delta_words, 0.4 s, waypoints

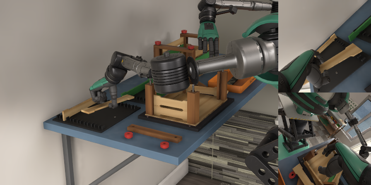R 263 497 1694, 0 100 -6, -5 -6 -100, 42, tips 15 18 124, 23 76 126, 7 76 125, -10 40 66, -21 39 59. L -136 622 1535, -1 100 0, 76 0 -65, 13, tips 18 -27 106, 18 -65 108, 6 -45 63, -10 -43 56, -22 -42 51. Base. Camera 667, -1 35 94, 100 3 0

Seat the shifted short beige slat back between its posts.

R left 19 down 52 away 15 tipnear 1 cw 21 open 1t500500500i500500500m500500500l500500500 L right 0 close 13t499498499i501506498m500500500r500500500l501500501
